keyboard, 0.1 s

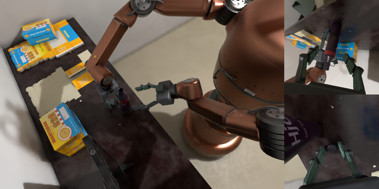R -206 908 457, 0 100 0, -83 0 -56, 50. L -58 765 407, -86 50 12, -14 0 -99, 90. Camera 936, -4 87 49, 100 5 0

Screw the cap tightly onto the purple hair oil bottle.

R> a1 r1 s1 x40
